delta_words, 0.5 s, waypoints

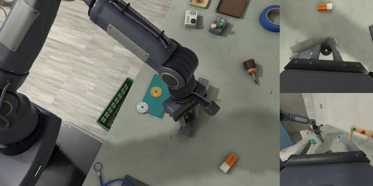R -243 340 -178, 83 15 54, 55 -3 -83, 110. L 91 598 153, 20 95 -26, -80 0 -61, 39. Camera 677, -9 93 37, 100 9 0

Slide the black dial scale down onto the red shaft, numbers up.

R right 0 tipaway 0 L right 7 down 17 near 9 tipaway 0 close 4
